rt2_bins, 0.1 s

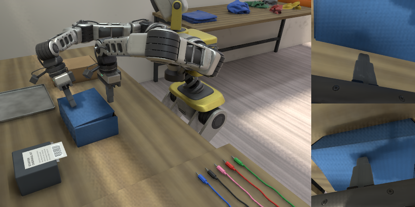R 493 -13 99, -20 26 -94, -5 -97 -25, 0. L 359 30 101, 0 0 -100, 0 -100 0, 0. Base. Camera 680 871 607, -46 -73 -51, -85 53 1

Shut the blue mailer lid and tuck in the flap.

0 128 128 126 128 128 128 255 120 137 135 130 123 119 220 128 128 128
